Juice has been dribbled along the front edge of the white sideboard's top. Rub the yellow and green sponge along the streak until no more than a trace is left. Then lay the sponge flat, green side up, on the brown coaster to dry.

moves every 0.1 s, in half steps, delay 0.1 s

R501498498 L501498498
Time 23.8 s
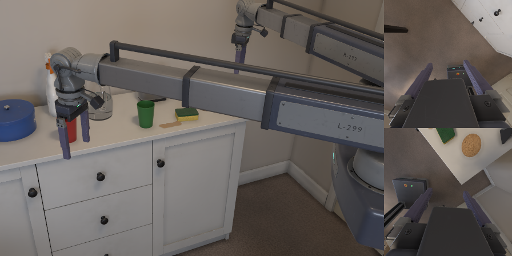C531 R559653630500600500534500594080e572590608 L433653475500600500534500594080e457590467

R487498502500496500500
R464498504500488500500
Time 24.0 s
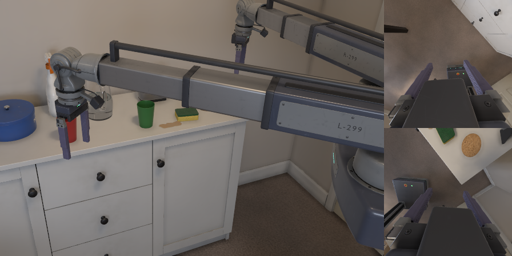C531 R559653630500600500533500594080e571590609 L433653475500600500534500594080e457590467

R435498510500478500500
R410498514500470500500
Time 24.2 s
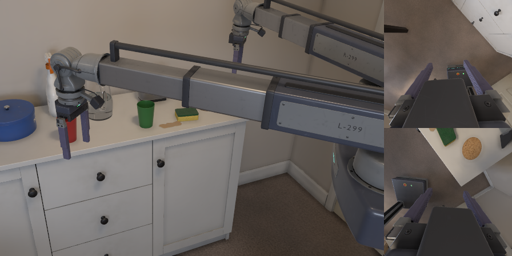C531 R553653631500600500527500596080e566590610 L433653475500600500534500594080e457590467

R393498519500464500500
R384498520500460500500
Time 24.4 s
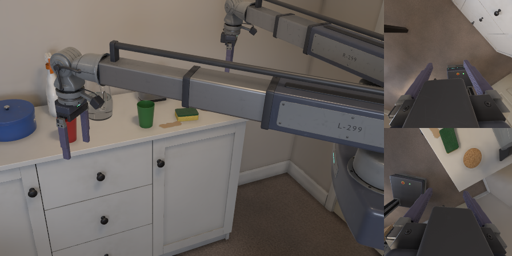C531 R543653633500600500516500599080e557590612 L433653475500600500534500594080e457590467

R380498520500460500500
R378498520499460502500
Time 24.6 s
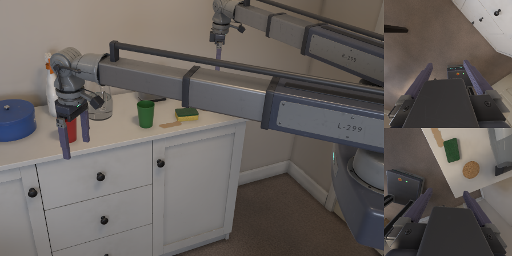C531 R535653635501600500506500600080e552590614 L433653475500600500534500594080e457590467

R385498518501462503500
R398498516501464503500
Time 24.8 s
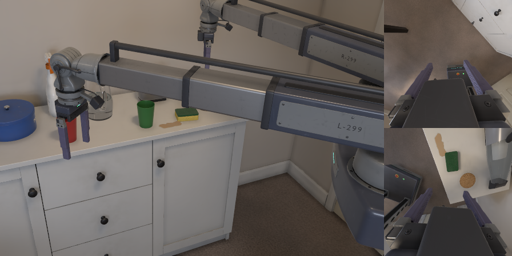C531 R520653637500600500490500599080e536590618 L433653475500600500534500594080e457590467

R419496511502472501500
R439496510500478500500
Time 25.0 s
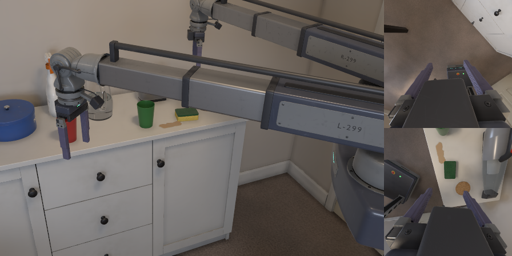C531 R514653639500600500481500598080e532590619 L433653475500600500534500594080e457590467

R464496504500488500500
R484496503
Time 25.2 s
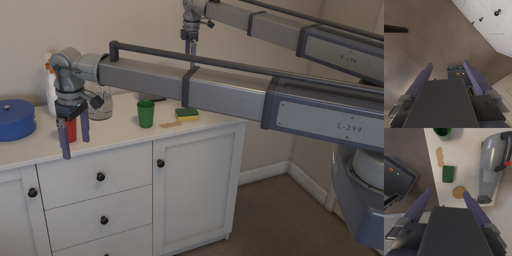C531 R507653640500600500474500597080e524590621 L433653475500600500534500594080e457590467

hold
R503496499
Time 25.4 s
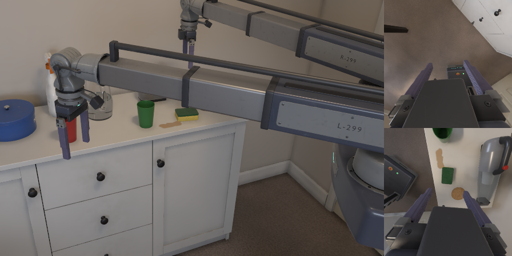C531 R507653640500600500474500596080e523590621 L433653475500600500534500594080e457590467

hold
hold
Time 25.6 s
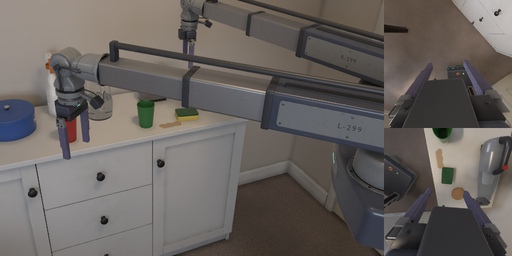C531 R507653640500600500474500597080e523590621 L433653475500600500534500594080e457590467

hold
R501500498 L502500501
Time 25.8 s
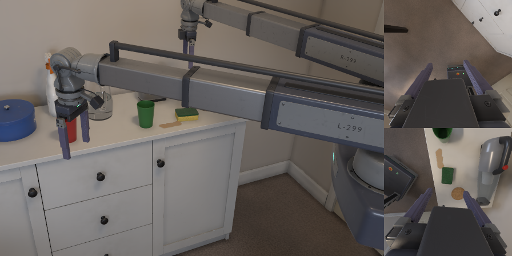C531 R507653640500600500474500597080e524590621 L433653475500600500534500594080e457590467

R501508498e500512500 L503508499e500512500
R501520498e500524500 L501522498e500524500
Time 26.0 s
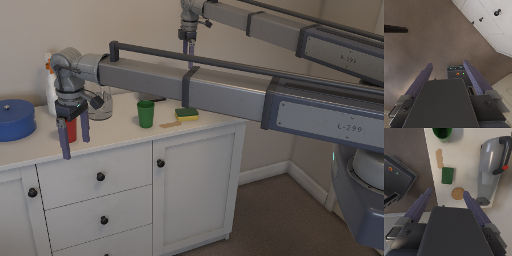C531 R507654640500600500474500597080e524591621 L433654476500600500534500594080e457591467

R501534498e500538500 L501534498e500538500
R501546498e500546500 L501546498e500546500
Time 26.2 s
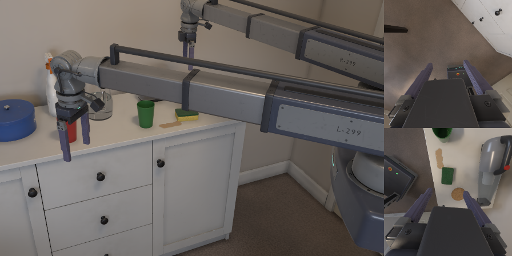C531 R507656640500600500474500597080e523592621 L433656475500600500534500594080e457592467

R501556498e500550500 L501558498e500550500
R501562498e500550500 L501564498e500550500
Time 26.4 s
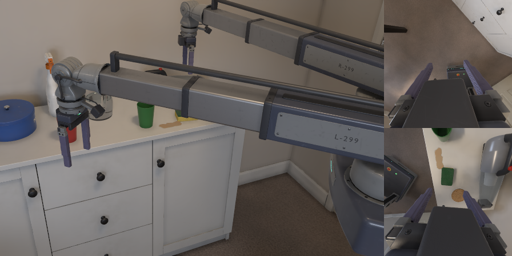C531 R507662640500600500474500597080e523599621 L433662475500600500534500594080e457599467

R503560499e500550500 L501560498e500550500
R503562499e502550501 L503562499e500550500
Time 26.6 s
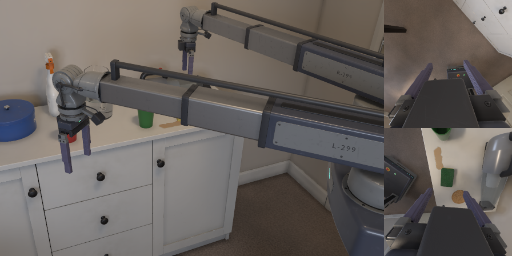C531 R507666640500600500474500597080e523602621 L433666475500600500534500594080e457602467

R503560499e502550501 L503560499e500550500
R501560498e500550500 L503560499e500550500
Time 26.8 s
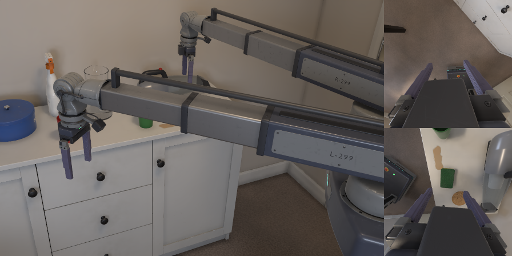C531 R507672640500600500474500597080e524609621 L433672475500600500534500594080e457609467

R501562498e500550500 L501562498e500550500
R501560498e500550500 L501562498e500550500
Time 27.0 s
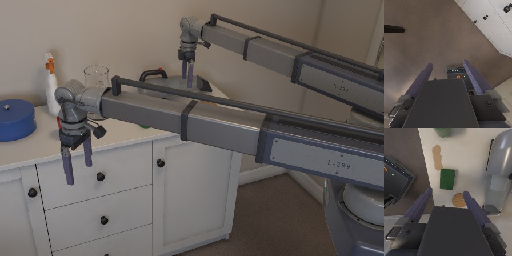C531 R507677640500600500474500597080e524614621 L433677475500600500534500594080e457614467

R501562498e500550500 L501562498e500550500
R501560498e500550500 L501560498e500550500
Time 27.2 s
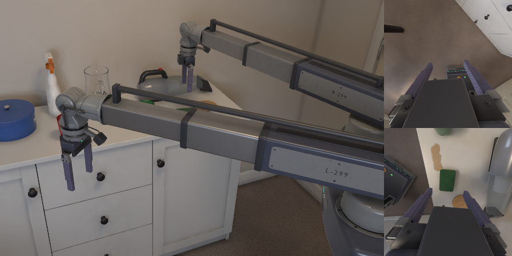C531 R507682640500600500474500597080e524619621 L433682475500600500534500594080e457619467

R501560498e500550500 L501560498e500550500
R501560498e500550500 L500562500e500550500
